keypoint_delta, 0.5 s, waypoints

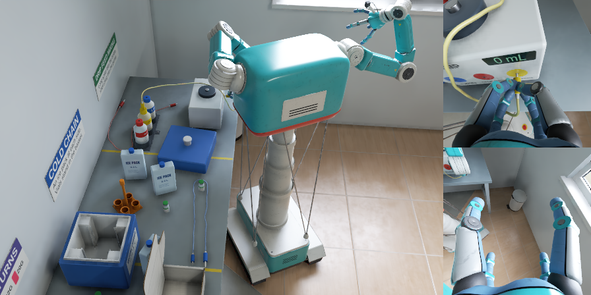R 621 1074 1859, -56 67 49, 80 29 52, 126, tips 0 -73 123, 72 0 123, 0 72 123, -72 0 123. L 49 1413 1801, -75 66 -4, -38 -37 85, 3, tips 0 3 121, 6 0 123, 0 -14 122, -15 0 122. Base. Camera 1485, 0 70 71, 100 0 0

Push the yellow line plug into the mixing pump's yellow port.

R500500500500500500500500500r500500500 L486502501502501495499498503t500484489i473500479m501524483r525498484
